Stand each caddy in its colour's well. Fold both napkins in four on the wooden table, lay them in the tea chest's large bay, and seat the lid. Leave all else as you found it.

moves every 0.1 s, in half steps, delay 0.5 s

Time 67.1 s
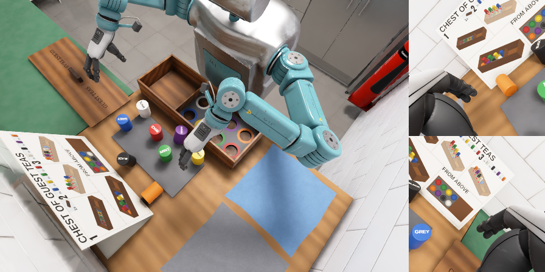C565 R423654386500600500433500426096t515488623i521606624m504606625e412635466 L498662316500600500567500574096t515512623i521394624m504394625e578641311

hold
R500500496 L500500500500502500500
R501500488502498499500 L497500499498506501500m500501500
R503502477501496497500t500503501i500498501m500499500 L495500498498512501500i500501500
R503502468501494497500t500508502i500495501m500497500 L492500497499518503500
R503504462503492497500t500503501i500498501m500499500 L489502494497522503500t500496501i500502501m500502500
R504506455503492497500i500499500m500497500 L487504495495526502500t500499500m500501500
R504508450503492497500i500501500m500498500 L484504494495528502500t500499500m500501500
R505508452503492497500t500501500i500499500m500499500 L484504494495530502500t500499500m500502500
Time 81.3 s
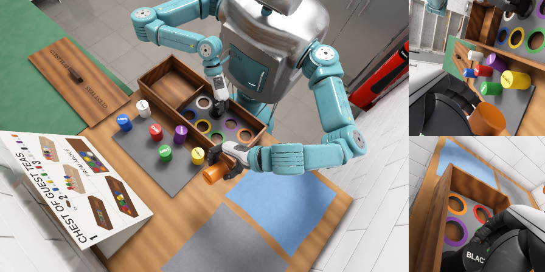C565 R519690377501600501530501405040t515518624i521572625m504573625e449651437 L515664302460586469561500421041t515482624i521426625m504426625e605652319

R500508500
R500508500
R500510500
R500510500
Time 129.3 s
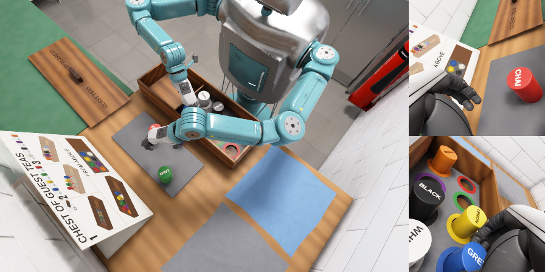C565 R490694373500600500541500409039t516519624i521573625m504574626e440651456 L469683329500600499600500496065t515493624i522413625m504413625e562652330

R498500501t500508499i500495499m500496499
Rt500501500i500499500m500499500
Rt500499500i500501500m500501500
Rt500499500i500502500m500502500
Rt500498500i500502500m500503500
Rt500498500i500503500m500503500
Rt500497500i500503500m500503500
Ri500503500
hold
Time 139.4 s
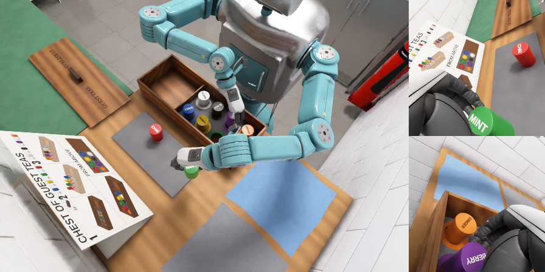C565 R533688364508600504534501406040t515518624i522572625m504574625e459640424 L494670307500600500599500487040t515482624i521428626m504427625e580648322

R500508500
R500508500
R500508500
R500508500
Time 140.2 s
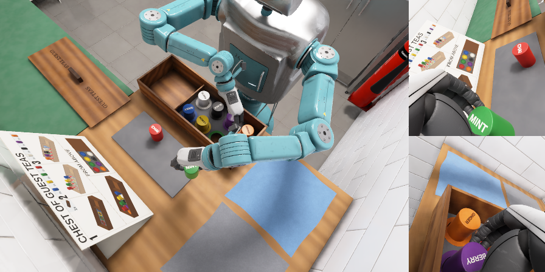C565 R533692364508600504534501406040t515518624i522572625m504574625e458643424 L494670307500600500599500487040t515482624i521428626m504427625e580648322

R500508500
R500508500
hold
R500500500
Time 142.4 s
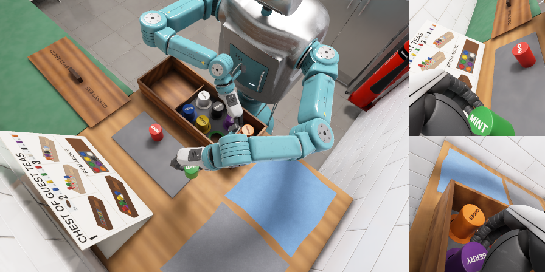C565 R533695364508600504534501406049t516514624i522578625m504578625e458645424 L494670307500600500599500487040t515482624i521427625m504427625e580648322

R500472500 L509500511
R501458502 L515500520
R497450503500502500500t500499500i499501500m500501500 L518500525500502500500
R484444509499504503500 L521498532500508500500
R469442518496506506500t500498500i500503500m500502500 L525498537500512500500
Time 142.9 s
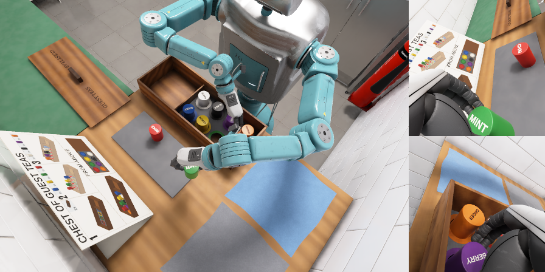C565 R533694364508600504534501406052t515513624i522580625m504580625e458644424 L494670307500600500599500487040t515482624i521427625m504427625e580648322

R449448529495510509500m500502500 L526500539502514499500
R435454537496514511500t500498500m500502500e470460555 L527500541501514497500
R430462540500514509500t500497500i500502500m500503500e467468560 L525500542499514498500
R431468537500514504500i500502500e468480562 L525498542500514500500
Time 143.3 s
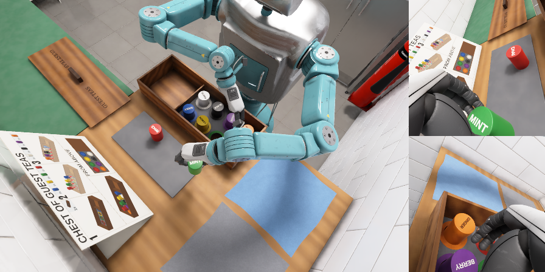C565 R532684365507600503532501405053t515512624i521581625m504581625e458638425 L498670312500600500599500485040t515482624i521427625m504427625e585650321

R433476536499512503500t500497500i500503500m501503500 L524500540502510499500
R434478533501512502500 L522500540
R436480533501512502500t500498500i500503500m500502500 L524500544500502500500
R436482533501512502500t500498500m500502500 L525502548
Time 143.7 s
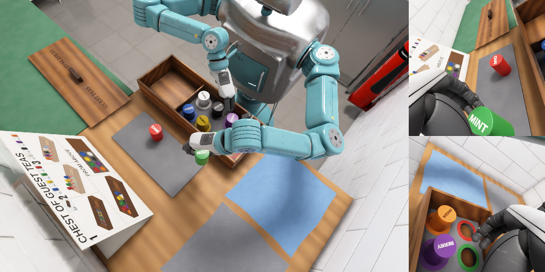C565 R519673372501600500524500403058t515510624i521583625m504583625e452631436 L504670321500600499597500475040t515482624i521427625m504427625e590651320

R434482533500512500500t500497500i500502500m500503500 L524504550
R432482534502512499500i500502500 L523504551
R429484533503510501500t500497500i500502500m500502500e487502569 L521506548e519496498
R429486533501510502500i500502500m500502500 L519508544
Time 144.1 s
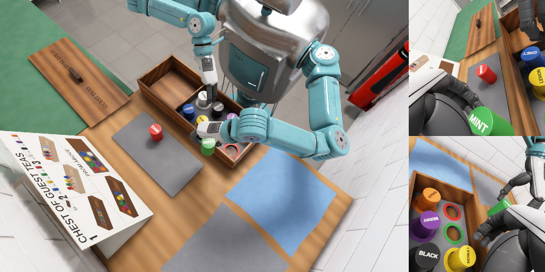C565 R505669379500600500515500401063t515508624i521586625m504586625e445630450 L509670330500600500596500471040t515482624i521428625m504427625e595653319

R428488534500512500500t500498500i500502500m500502500 L515508535
R428488534500512500500t500498500i500503500m500503500 L511510526
R426490535500512500500t500498500 L508518518
R426492535500512500500t500497500i500502500m500502500 L506526513
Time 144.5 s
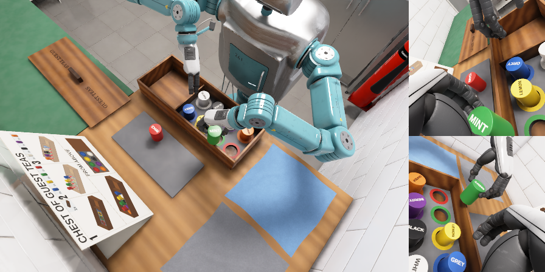C565 R490665386500600500506500400069t515505624i521589625m504589625e441631465 L514671340500600500596500470040t515482624i521428625m504427625e599653319

R424492536500512500500i500502500m500502500 L504538509
R424494536501510502500t500498500m500502500 L503546507
R433496532501508502500 L502546505
R445498524500508500500t500499500i500501500e507502536 L502540504
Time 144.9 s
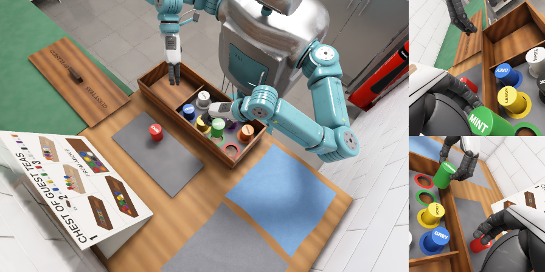C565 R474662394500600500498500400074t515503624i521592625m504592625e440634479 L516673346500600500596500470040t515482624i521428625m504427625e601654319

R460498518500506500500 L503532501
R471498513500504500500 L502522499
R485500506 L500510500
R495502502
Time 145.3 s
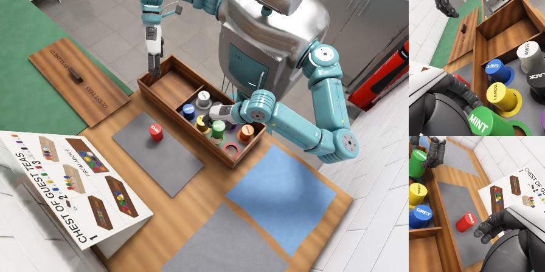C565 R459661401500600500490500400078t515500624i522593625m504594625e440638491 L517682348500600500596500470040t515482624i521428625m504427625e604659319

L500500500
hold
hold
L500504500
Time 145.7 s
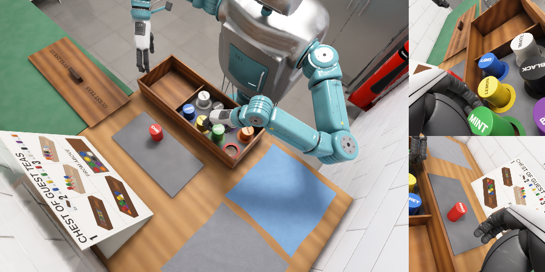C565 R452661404500600499487499401079t515499624i522594625m504594625e441638495 L517687348500600500595500470040t515482624i521428625m504427625e605661320

L499506498
L499508498
L500508500t499483497
L500508500
L500508500
L500508500
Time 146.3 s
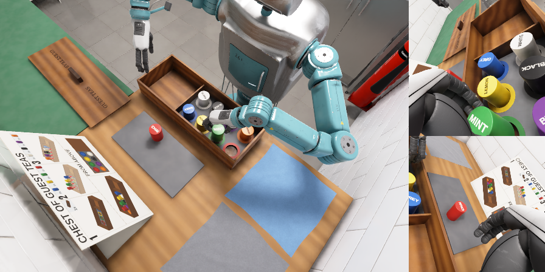C565 R452661404500600499487499401079t515499624i522594625m504594625e441638495 L517688348500600500595500470040t515482624i521428625m504427625e605662320

L500508500
L500508500
L500508500t502483497
L500508500
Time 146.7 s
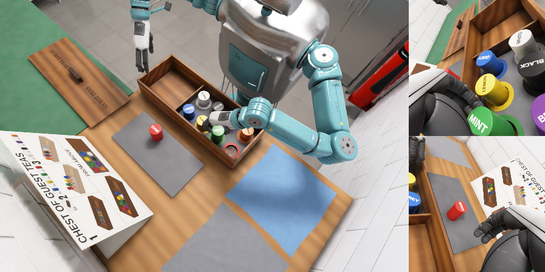C565 R452661404500600499487499401079t515499624i522594625m504594625e441638495 L517690348500600500595500470040t514482624i521428625m504427625e605663320

L500508500
L500508500
L500508500
L500508500
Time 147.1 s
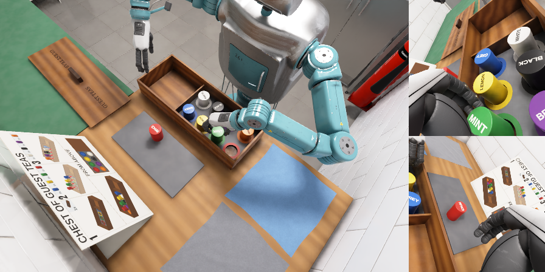C565 R452661404500600499487499401079t515499624i522594625m504594625e441638495 L517691348500600500595500470040t514482624i521428625m504426625e606663320

L500508500
L500508500
L500508500
hold
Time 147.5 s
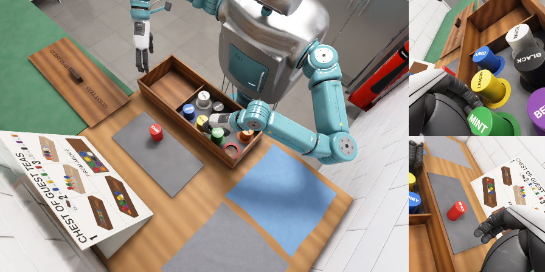C565 R452661404500600499487499401079t515499624i522594625m504594625e441638495 L517693348500600500595500470040t514482624i521428625m504427625e606664320

L500500500
hold
hold
hold
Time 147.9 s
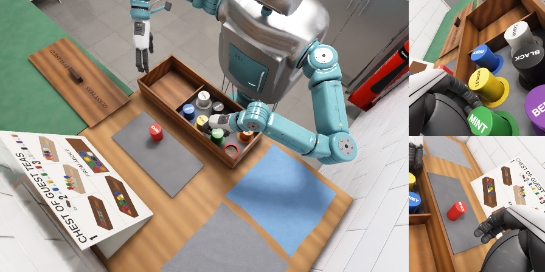C565 R452661404500600499487499401079t515499624i522594625m504594625e441638495 L517695348500600500595500470040t514482624i521428625m504427625e606665320

hold
Lt502483497
Lt502487498i500508498m501504499
Lt501496500i500503500m500501500
Lt500501500i500499500m500499500
Li500499500m500499500
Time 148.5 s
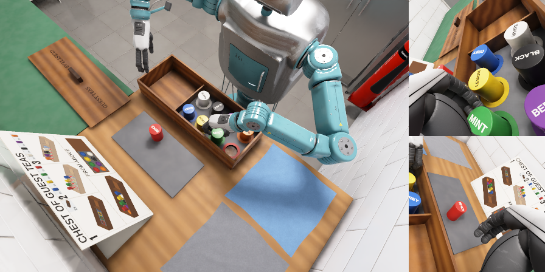C565 R452661404500600499487499401079t515499624i522594625m504594625e441638495 L517694348500600500595500470042t515483625i521427626m504426625e606665320

Lt500502500i500498500m500498500
Lt500502500i500498500m500498500
Lt500505500i500493500m500495500
Lt500503500i500494500
Lt500501500i500496500
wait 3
L500488500
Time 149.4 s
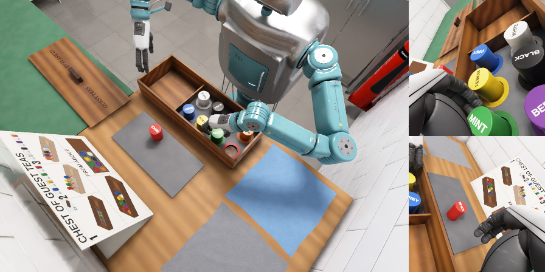C565 R452661404500600499487499401079t515499624i522594625m504594625e441638495 L517695348500600500595500470052t515488625i521420626m504421625e606665320

L500474500
L500460500
L496452500i500499500m500499500
L483448501
L464448503t500502500i500498500m500497500
L441454506m500498500
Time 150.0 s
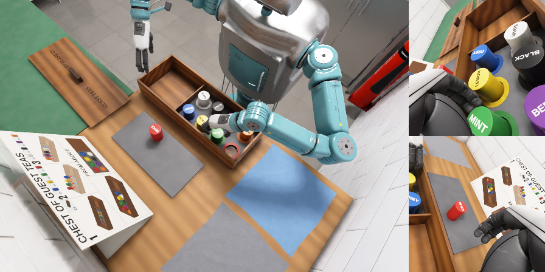C565 R452661404500600499487499401079t515499624i522594625m504594625e441638495 L517693348500600500595500470052t515487625i521420626m504420625e606664320

L426462506t500503500i500498500m500498500
L422478506500498500500i500498500m500498500
L425490504500496500500t500503500i500497500m500497500
L425498503500492500500m500498500
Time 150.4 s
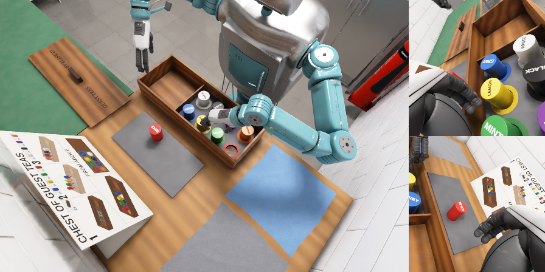C565 R452661404500600499487499401079t515499624i522594625m504594625e441638495 L515683348500600500595500470053t515487625i521419626m504419625e599659319

L424500501498486501500t500502500i500498500m500498500
L422504502499480503500
L422504502499478503500t500502500i500498500m500498500e443486525
L421504500501478502500e440482528
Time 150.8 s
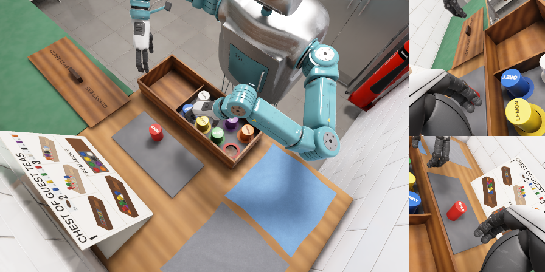C565 R452661404500600500487500401079t515499624i522594625m504594625e441638495 L500676350501600500596499471058t515490625i521417626m504416625e583656321

L424504501500480500500
L428508501498486501500
L433510501499490503500
L445518500499494503500
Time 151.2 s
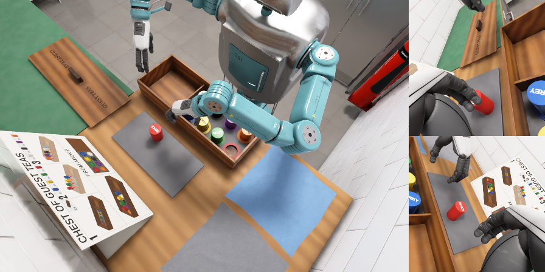C565 R452661404500600500487499401079t515499624i522594625m504594625e441638495 L483676350501600500598499482062t515492625i521414626m504414625e569653327

L459526501
L472526501
L483520501
L492512501
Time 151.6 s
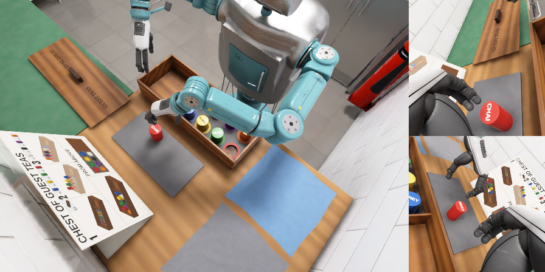C565 R452661404500600500487500401079t515499624i522594625m504594625e441638495 L467678350501600500600499494065t515493625i521413626m504413625e557651334

hold
hold
hold
L499508498
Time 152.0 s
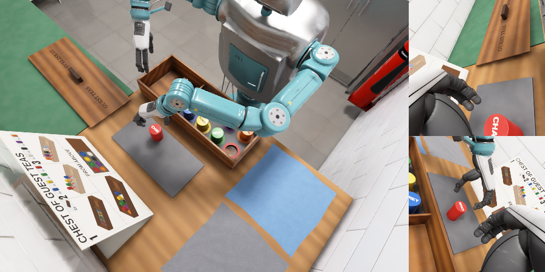C565 R452661404500600499487499401079t515499624i522594625m504594625e441638495 L459682350501600500600499496065t515493625i521413626m504413625e552652338

L499514498t500499500i500501500m500501500
L499522498t501497500i500502500
L500528500t500499500i500501500m500502500
L500534500t500498500i500501500
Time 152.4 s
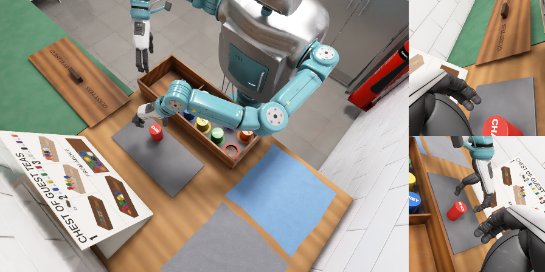C565 R452661404500600499487499401079t515499624i522594625m504594625e441638495 L459683350500600500600500496065t515493625i521413626m504413625e552653338

L500532500t500493500i500504500m500503500
L500524500t500500499i500500499m500501500
L500516500t500495500i500504500m500503500
Lt500502500i500499500m500501500
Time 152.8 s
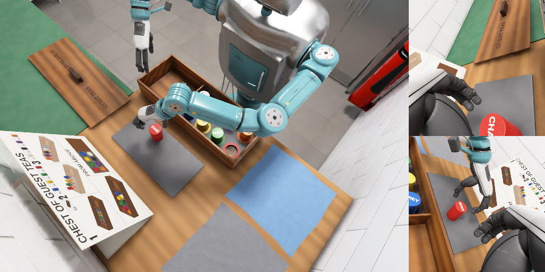C565 R452661404500600499487499401079t515499624i522594625m504594625e441638495 L458688350500600500600500496062t515491625i521414626m504414625e552655338

Lm500499500
L500500500i500499500m500499500
hold
Lt500498500i500503500m500503500
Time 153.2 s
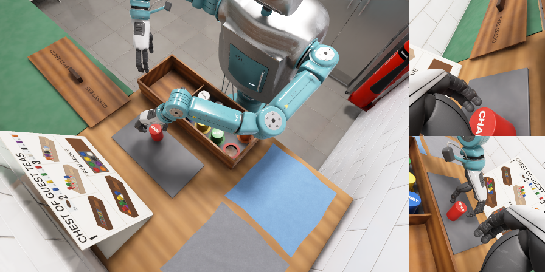C565 R452661404500600499487499401079t515499624i522594625m504594625e441638495 L458693350500600500600500496057t515489624i521416625m504416625e552658338

Lt500492500i500508500m500508500
Lt500488500i500512500m500512500
Lt500489500i500512500m500511500
Lt500499500i500501500m500499500
Lt501494498i500502499m500499499
Lt501487497i500505498m500501498
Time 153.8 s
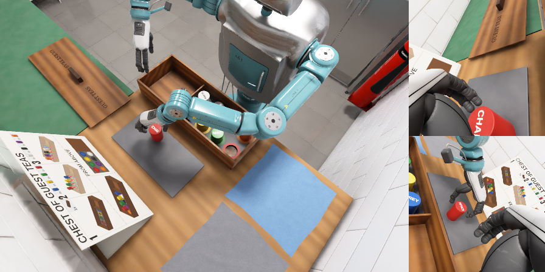C565 R452661404500600499487499401079t515499624i522594625m504594625e441638495 L458694350500600500600500496053t515487625i521419625m504419625e553658338

Lt501486497i499508498m500503499
Lt501486497i499511498m500507499
hold
hold
